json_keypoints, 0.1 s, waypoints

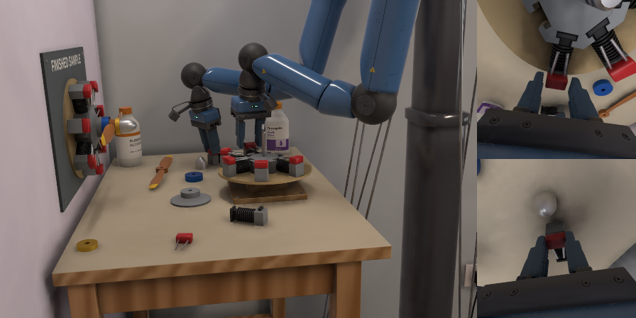R 449 -244 53, -19 -9 -98, 46 -89 -1, 29. L 360 -66 106, 5 -20 -98, 97 22 0, 41. Base. Camera 526 1233 396, -10 -96 -25, -99 11 -4
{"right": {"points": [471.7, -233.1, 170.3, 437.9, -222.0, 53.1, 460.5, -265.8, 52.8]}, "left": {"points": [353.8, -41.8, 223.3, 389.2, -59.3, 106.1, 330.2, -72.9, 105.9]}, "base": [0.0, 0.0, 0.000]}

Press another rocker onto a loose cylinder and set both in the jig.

{"right": {"points": [472.3, -232.5, 172.8, 444.1, -234.5, 55.8, 453.3, -252.3, 55.6]}, "left": {"points": [354.5, -42.4, 223.7, 389.2, -59.4, 106.1, 330.2, -73.0, 106.2]}, "base": [0.2, 0.2, 0.001]}
